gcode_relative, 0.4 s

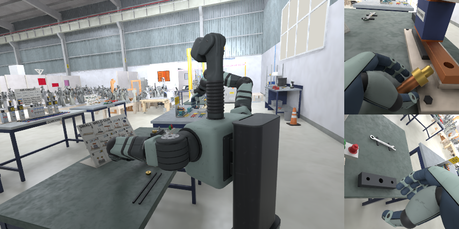R 507 -408 315, 1 -1 -100, 98 -20 1, 40, tips 12 13 104, 18 66 105, 4 66 105, -10 67 102. L 580 -14 21, -51 -60 -61, -76 65 -1, 28, tips 13 -19 104, 20 -60 106, 5 -60 105, -8 -34 56. Base. Camera -340 565 518, 74 -65 -19, -67 -74 -6

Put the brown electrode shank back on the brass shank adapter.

T1 G91 G1 X-0.2 Y0.4 Z0.2 A0.0 B0.0 C0.0 S40.7
T2 G91 G1 X-0.3 Y-0.4 Z-0.2 A0.0 B0.0 C0.0 S15.8
T2 M100 (thumb) -0.2 -4.8 0.4
T2 M100 (index) 0.0 8.8 0.1
T2 M100 (middle) 0.0 7.1 0.0
